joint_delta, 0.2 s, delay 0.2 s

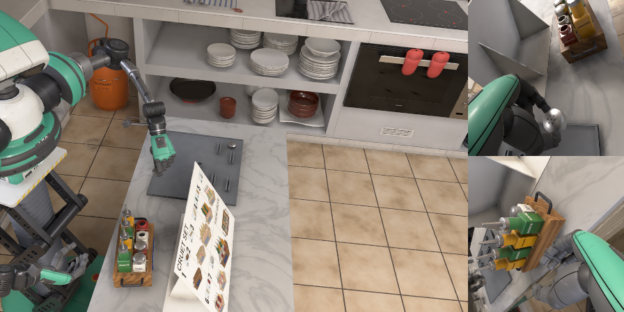R joints -52 67 24 126 121 -37 52, 322 -194 139, -2 100 -7, 68 -4 -74, 30, tips 15 24 125, 21 70 125, 4 69 125, -12 70 122, -28 72 109. L joints 27 83 -39 128 81 -46 -7, 377 223 126, -2 -1 -100, -67 74 1, 20, tips 15 -19 124, 15 -64 125, 7 -45 63, -10 -43 56, -22 -42 51. Torso joints 347. Base. Camera 917 -818 1232, -19 73 -66, 94 32 9

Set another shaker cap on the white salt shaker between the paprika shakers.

R500500500500501500499501t500500500m500500500r500500500l500499500 L631254426501252300764485t501485497i502514496r500500500l500500500 B500500500
